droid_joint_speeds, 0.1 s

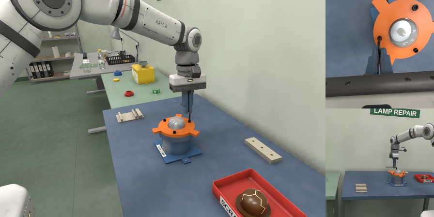R joints -21 42 69 -3 70 -61, 671 218 132, -1 -6 -100, -99 13 0, 4. Torso joints 434. Camera 385 -311 419, 31 85 -42, 93 -36 -4

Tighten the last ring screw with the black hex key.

[0.05, -0.14, 0.04, 0.19, 0.04, -0.64, 1.00, 0.000]
